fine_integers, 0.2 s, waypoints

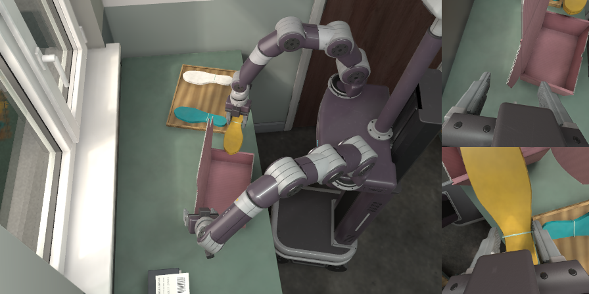R 458 -87 137, 1 13 -99, 99 -13 -1, 55. L 529 377 251, 29 -61 -74, -95 -24 -18, 80. Base. Camera 385 894 1541, 7 -52 -85, -99 -15 0
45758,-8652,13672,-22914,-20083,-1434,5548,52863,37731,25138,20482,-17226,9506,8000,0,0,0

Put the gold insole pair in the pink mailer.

45502,-3210,13807,-22516,-20454,-1411,4400,53637,38132,25138,18660,-18335,9795,8000,-9,-18,-1
